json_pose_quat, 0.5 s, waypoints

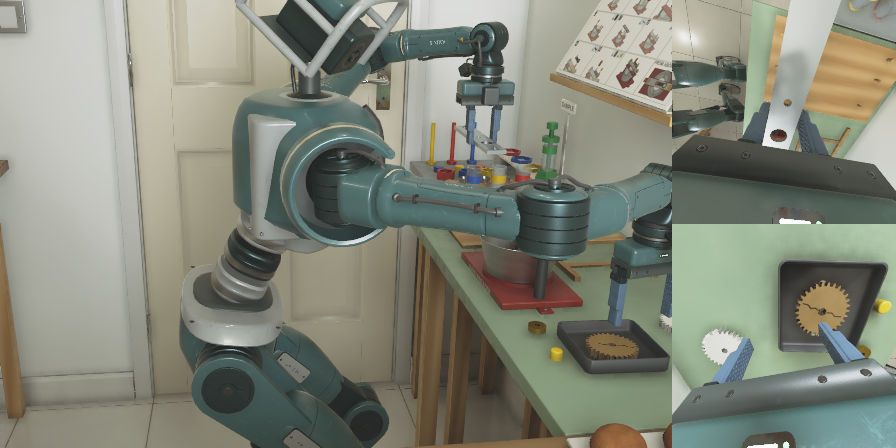R 520 -283 56, 0 1 -100, -98 -18 0, 92. L 431 242 219, 0 0 -100, 100 -3 0, 39. Base. Camera -144 -1285 579, 16 93 -33, 99 -17 1
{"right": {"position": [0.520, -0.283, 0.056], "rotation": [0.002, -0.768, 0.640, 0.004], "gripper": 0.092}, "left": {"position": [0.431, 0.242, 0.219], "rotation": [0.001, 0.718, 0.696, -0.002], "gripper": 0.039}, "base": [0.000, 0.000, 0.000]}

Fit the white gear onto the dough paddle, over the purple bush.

{"right": {"position": [0.620, -0.244, 0.049], "rotation": [0.005, -0.700, 0.715, 0.005], "gripper": 0.097}, "left": {"position": [0.431, 0.242, 0.220], "gripper": 0.030}}
